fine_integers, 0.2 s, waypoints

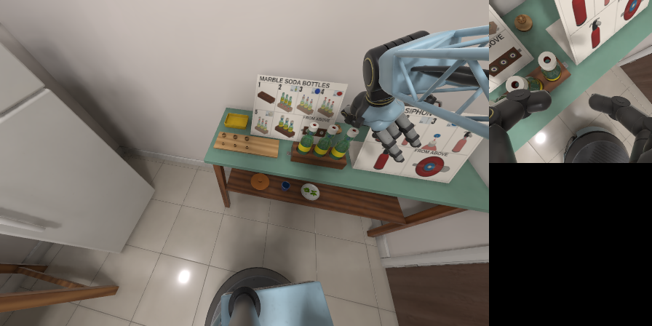R 402 628 284, 46 19 -87, 48 -88 7, 46, tips 0 -36 158, 30 125 157, 0 33 160, -30 125 157. Base. Head 83 55. Camera -52 275 676, 7 56 -82, 99 -12 0
40191,62763,28382,-28765,-7607,-7859,4650,0,-3630,15772,3034,12454,15685,0,3350,15988,-3034,12453,15694,0,0,0,14548,9683

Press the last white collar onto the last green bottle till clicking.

done
